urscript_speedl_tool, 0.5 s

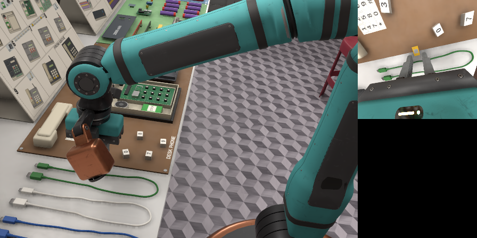R -131 618 708, 0 100 1, 99 0 -13, 25. Camera 635, 5 57 82, 100 -8 0

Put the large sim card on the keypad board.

speedl(in_tool([0.004, 0.000, 0.013, 0.00, 0.00, 0.00]), a=5)
rq_move(197)
